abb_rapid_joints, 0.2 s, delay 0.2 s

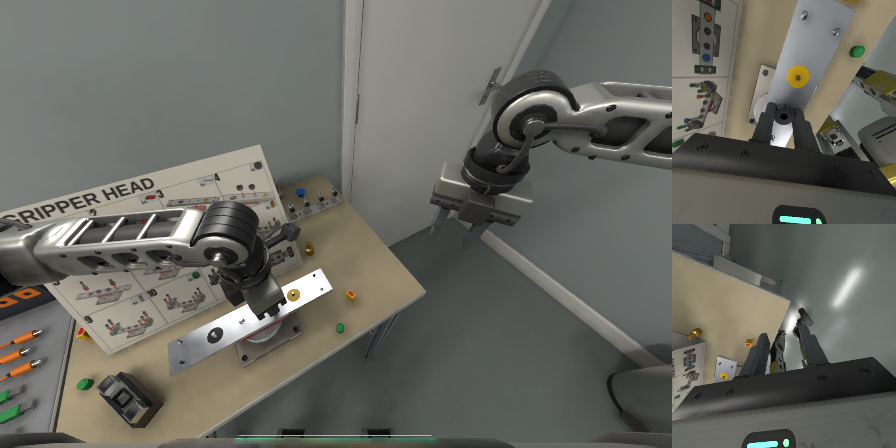R joints 98 56 -95 124 -85 89 92, 361 -200 1052, 0 0 -100, -42 -91 0, 42. L joints 62 44 -83 133 -113 94 34, 286 127 942, 0 0 -100, -80 -60 0, 25. Torso joints 488. Base. Head 0 49. Camera 118 0 1358, 66 0 -75, 0 -100 0
T_ROB_R: MoveAbsJ [97.7,56.0,-94.7,123.6,-85.4,89.1,92.4], vmax, fine, tool0;
T_ROB_R: g_MoveTo 42.1;
T_ROB_L: MoveAbsJ [62.0,43.9,-82.9,133.0,-113.1,94.0,34.2], vmax, fine, tool0;
T_ROB_L: g_MoveTo 24.9;
Set_torso [488.0];
Set_base [0.0,0.0,0.0];
Set_head [0.0,48.8];

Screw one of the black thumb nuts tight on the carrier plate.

T_ROB_R: MoveAbsJ [97.6,56.1,-94.8,123.7,-85.6,89.0,92.4], vmax, fine, tool0;
T_ROB_L: MoveAbsJ [67.5,44.1,-88.9,133.0,-111.5,90.2,-14.3], vmax, fine, tool0;
T_ROB_L: g_MoveTo 0.1;
Set_torso [489.0];
Set_head [0.0,48.7];
